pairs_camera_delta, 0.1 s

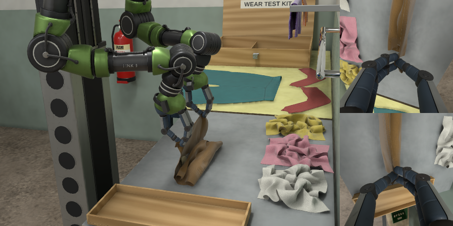R 33 78 1199, 29 93 25, 90 -18 -39, 0, tips 0 -6 145, 12 4 146, -12 4 146. L 113 -2 1410, 28 93 25, -90 16 39, 0, tips 0 7 145, 12 -5 147, -12 -4 147. Base. Camera 1405, -5 -94 -34

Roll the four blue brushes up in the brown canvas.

R: position x=+2 y=-2 z=-1 rotation rx=-0.1 ry=+0.2 rz=-0.4 thumb thumb_x=+0 thumb_y=+23 thumb_z=-13 index index_x=+0 index_y=-18 index_z=-9 middle middle_x=+0 middle_y=-18 middle_z=-10 | L: position x=+1 y=-1 z=+0 rotation rx=-0.1 ry=+0.1 rz=-0.2 thumb thumb_x=+0 thumb_y=-22 thumb_z=-12 index index_x=+0 index_y=+18 index_z=-9 middle middle_x=+0 middle_y=+16 middle_z=-8 | base forward=+0 left=+0 turn_left=+0.0
